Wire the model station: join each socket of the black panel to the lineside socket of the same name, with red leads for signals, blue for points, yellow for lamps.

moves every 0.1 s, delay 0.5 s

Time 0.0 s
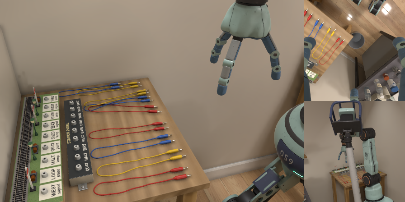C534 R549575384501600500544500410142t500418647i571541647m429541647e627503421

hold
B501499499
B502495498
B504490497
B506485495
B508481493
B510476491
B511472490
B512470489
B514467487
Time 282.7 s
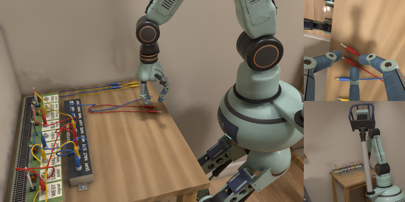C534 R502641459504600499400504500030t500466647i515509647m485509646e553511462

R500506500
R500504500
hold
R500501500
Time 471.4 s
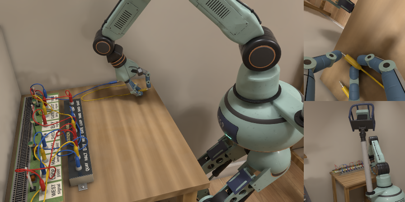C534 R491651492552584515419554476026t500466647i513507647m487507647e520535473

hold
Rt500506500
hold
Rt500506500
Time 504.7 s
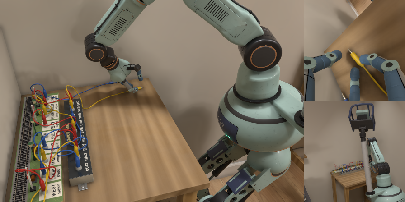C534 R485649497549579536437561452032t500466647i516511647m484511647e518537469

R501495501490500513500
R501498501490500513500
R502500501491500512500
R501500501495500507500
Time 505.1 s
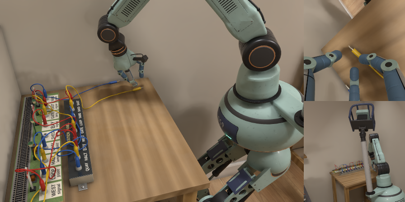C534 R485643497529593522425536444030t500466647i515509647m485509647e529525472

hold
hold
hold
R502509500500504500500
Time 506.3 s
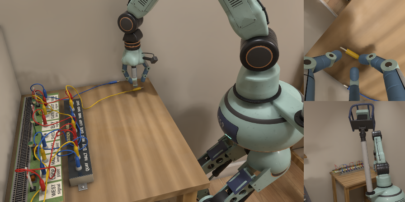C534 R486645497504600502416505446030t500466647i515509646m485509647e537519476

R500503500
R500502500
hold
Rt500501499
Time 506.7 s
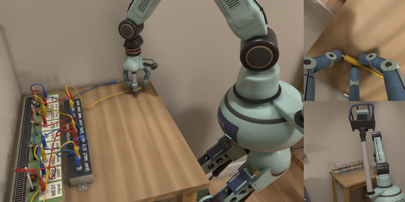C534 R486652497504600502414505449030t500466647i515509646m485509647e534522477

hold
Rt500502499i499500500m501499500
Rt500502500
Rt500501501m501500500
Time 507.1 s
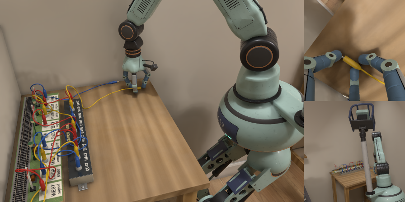C534 R486652497504600502414505449030t500466647i515508646m485509646e534522477

hold
Rt500499501
Rt500498501i500500501m500500501
hold
hold
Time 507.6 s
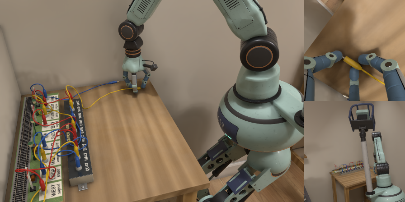C534 R486653497504600502414504449029t500467646i515508646m485508646e534522477

hold
hold
R501501500499500501500t500498499
hold
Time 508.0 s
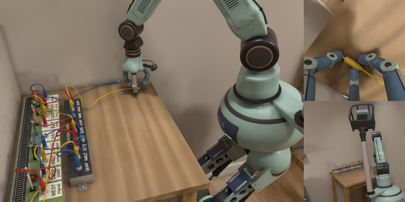C534 R486652497504600502414505449028t500467647i514508646m486508646e534522477

R500501501499500501500
R500501500
hold
Rt500502501
Rt500501501i498499500m502499500
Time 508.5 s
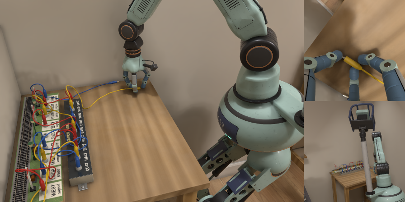C534 R486652497503600502414504449028t500467647i514508647m486508647e534522477

Rm502500500
Rt500501500i498500500
Ri498500500m502500500
Rt500502500
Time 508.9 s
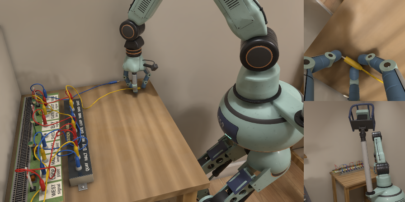C534 R486652497502600501414502449029t500465646i514508647m486508647e534522477

Rt500502499m502500500
R500501500
hold
Rt500498501i498498500
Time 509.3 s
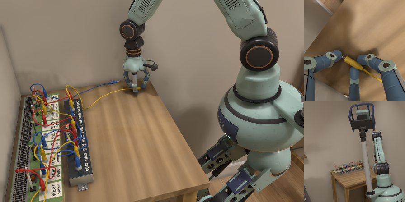C534 R486652497502600501414502449026t500466647i513507647m487508647e534522477

Rt500497501
Rt500496501
Ri499499500
hold
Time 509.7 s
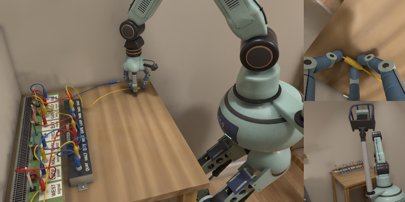C534 R486652497502600501414502449025t500467646i512507647m487508647e534522477

R500501500501500499500t500501500
R500501499504500493500
R499500499508500486500i499500500
R498500499510500483500i501500500
R498501499510500483500
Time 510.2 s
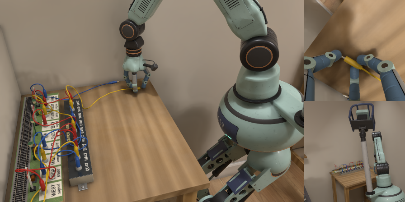C534 R486652497502600501414502449026t500464647i512507648m487507647e534522477

R498501499510500483500
R498501499510500482500i499501500m500499500
R498501499511500482500
R499501499511500482500i499501500
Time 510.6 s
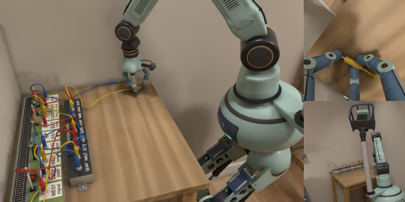C534 R486652497513599507415514450026t500465647i512507648m487508647e531524476

R499502499510500483500m501500500
R498502499509500484500
R499501499506500490500i501500500
hold
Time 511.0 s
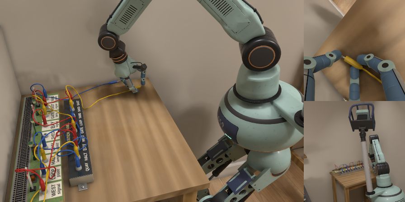C534 R486652497534592519421539453026t500465647i513507648m488507647e522532473

hold
Ri499500500
hold
Rt500505499i495498499m504498499
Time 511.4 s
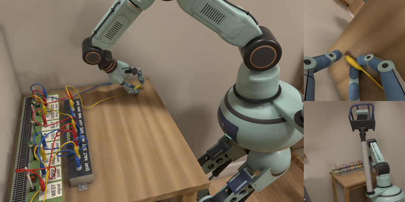C534 R486651497558575533436567462026t500465647i512507647m487507648e512545470

Rt500506499i498499499m502499499
Rt500506500
Rt500505500
Rt500504500
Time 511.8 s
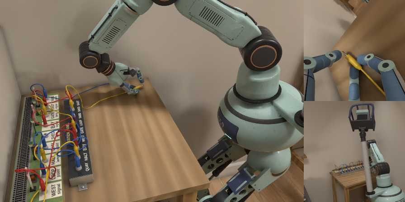C534 R486651497560572535438569463026t500465647i513507647m488507647e511547470

Rt500505500
Rt500505500
Rt500505500
Rt500505500
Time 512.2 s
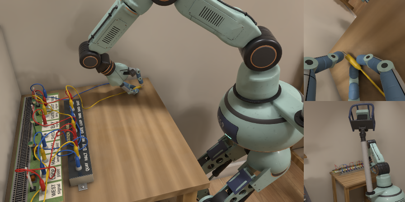C534 R486651497560572535438569463022t500470646i512506647m488506647e511547470

Rt500505500
Rt500505500
Rt500505500
Rt500505500
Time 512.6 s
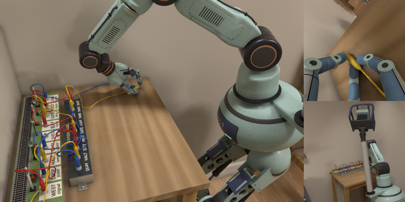C534 R486651497560572535438569463018t500476647i512506647m488506647e511547470

Rt500505500
Rt500505500
Rt500502499i495498498m505498498
Rt500505497i489495495m511495495
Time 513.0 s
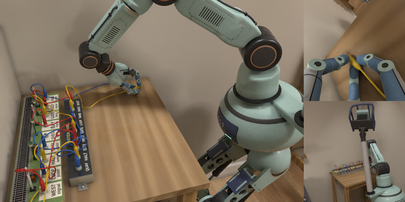C534 R486651497560572535438569463014t500482647i512506647m488506647e511547470

Rt500508495i484492491m516492491
Rt500508495
R501499501499500502500
R501498501497500506500
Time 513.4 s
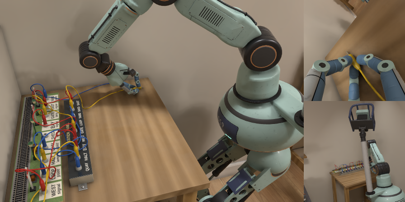C534 R486651497560572535438569463010t500488647i512506647m488506647e511547470

R502498501495500509500t500506497
R502498501493500511500
R503496502492500513500i485495491
R504494503493500513500
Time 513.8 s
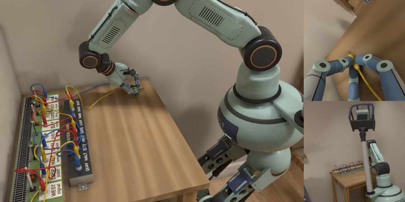C534 R486651497560572535438569463006t500490645i511504647m489504647e511547470

R505492503492500514500
R505492503492500514500
R505490503491500515500
R504488503491500515500i485495492m516495491
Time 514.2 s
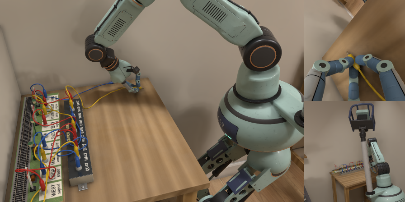C534 R486651497550581529430558459006t500490645i511504646m489504647e516539471

R503486503491500515500
R503486502491500515500
R502490501494500511500
hold
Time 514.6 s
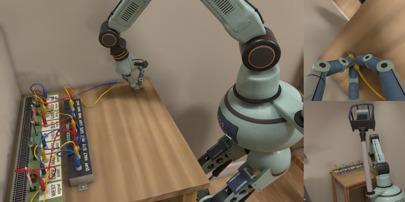C534 R487649498535592520421540453006t500490645i510504646m489504647e526528473

hold
hold
hold
R495495487499503502500i483495491m518494490
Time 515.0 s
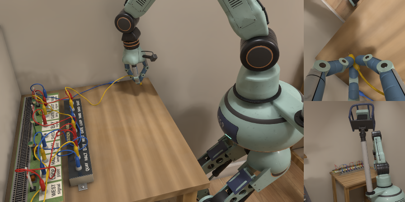C534 R488643499510599505414511449006t500490645i510504646m489504646e539518475

R489490472497506505500t500507497i482494490m519494489
R485486462497508506500
R484485457496510507500
R483484454496510508500m519493488
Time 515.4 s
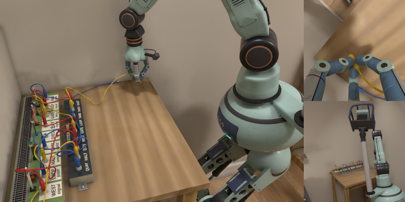C534 R488642499506600503414507449006t500490645i510504646m489504646e541517475

R483484454496510508500
R483484455497510508500
R483485455497510509500
R482485454497510509500
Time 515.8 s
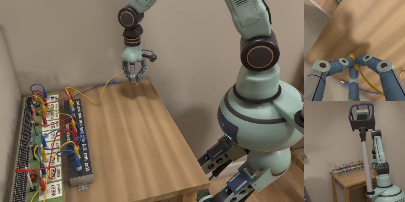C534 R485639491502600501411502454006t500490645i510504646m490505646e544515471

R482485455497510508500
R481485455498510509500
R480486455498510509500i481495489m519494488
R479488456498510509500
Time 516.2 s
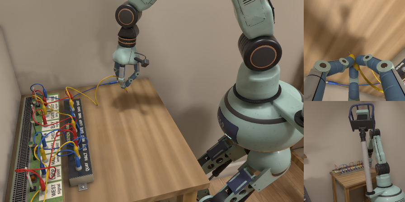C534 R477631468488599497405488471005t500490645i511504646m490504646e549512466

R477489456499510509500
R475490457499510508500
R473491459499510508500
R468492463500510509500
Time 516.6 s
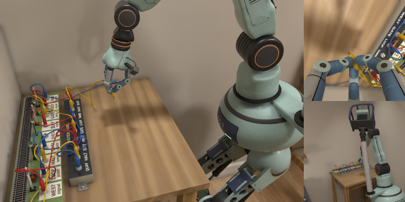C534 R468625448475597497404475486005t500490645i511504646m490504646e552511461

R462494468500510509500
R457498480500506505500
R452500490
R455503499
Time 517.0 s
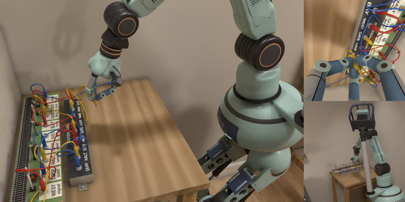C534 R458619429462593501407462501005t500490645i510505646m490505646e549514455

R463504503t500505497
R471504505
R479504504
R488502503
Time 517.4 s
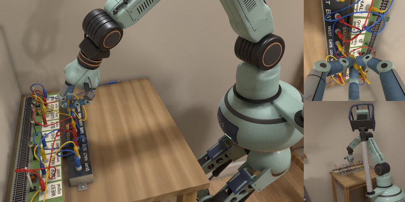C534 R442617415454588507413453512005t500491645i510505646m490505646e539521447

Rm520495488
R500500500500500501500
Rt500505498
hold
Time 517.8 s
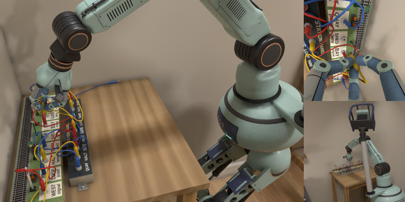C534 R425618415454588507413453513006t500490645i510505646m490505646e528532444

hold
hold
hold
R500499500
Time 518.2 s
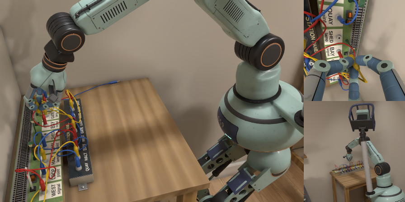C534 R422619416453588506413453513006t500490645i510505646m490505646e526533444

hold
hold
hold
R503507495500500498500
R506514491500500497500
